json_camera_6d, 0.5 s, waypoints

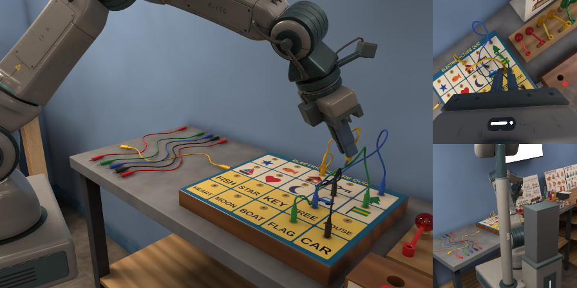R 227 6 647, 47 78 41, 23 34 -91, 9. Base. Camera 1222, 0 -94 -34
{"arm": {"position": [0.227, 0.006, 0.647], "rotation": [0.853, -0.522, 0.021, 0.232, 0.342, -0.910], "gripper": 0.009}, "base": [0.000, 0.000, 0.000]}

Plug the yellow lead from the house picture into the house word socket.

{"arm": {"position": [0.230, 0.083, 0.651], "rotation": [0.660, -0.750, 0.035, 0.405, 0.316, -0.858], "gripper": 0.000}, "base": [0.000, 0.000, 0.001]}
